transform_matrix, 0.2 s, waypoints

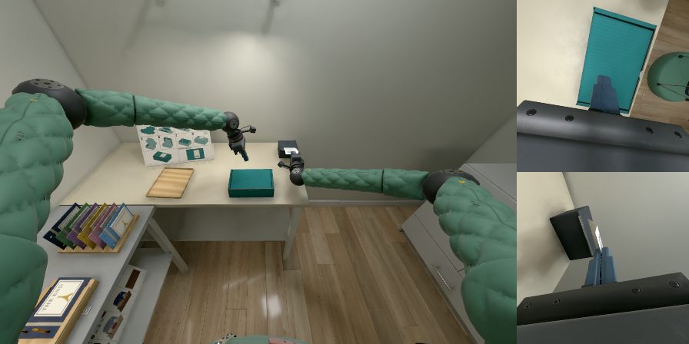R 979 -197 922, 100 0 -8, 8 0 100, 0. L 859 61 982, 1 -31 -95, -100 -2 0, 0. Base. Head 0 42. Camera 150 -1 1542, 73 0 -68, 0 -100 0
right matrix: 0.003 0.077 0.997 0.979 1.000 -0.003 -0.003 -0.197 0.002 0.997 -0.077 0.922; gripper: 0.000
left matrix: 0.021 -1.000 0.007 0.859 -0.951 -0.022 -0.307 0.061 0.308 0.000 -0.952 0.982; gripper: 0.000
base: 0.000 0.000 0.000
head: -0.001 0.734

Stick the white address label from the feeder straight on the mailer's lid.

right matrix: 0.004 0.076 0.997 0.974 1.000 -0.003 -0.003 -0.191 0.003 0.997 -0.076 0.923
left matrix: 0.021 -1.000 0.007 0.858 -0.951 -0.022 -0.308 0.061 0.308 0.000 -0.951 0.982
head: 0.002 0.734
